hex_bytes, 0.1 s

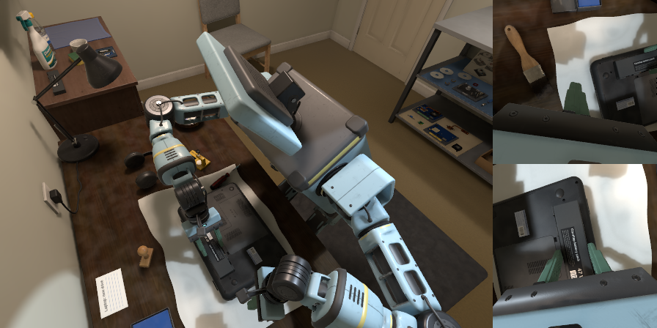R -95 863 398, 27 90 -34, -85 6 -52, 49. L 30 801 210, -37 93 -2, -7 -1 100, 0. Base. Camera 923, 1 75 66, 100 -2 0

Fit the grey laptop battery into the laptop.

7F97FA8147D87E77EBACD800800800800800800FF7800800800
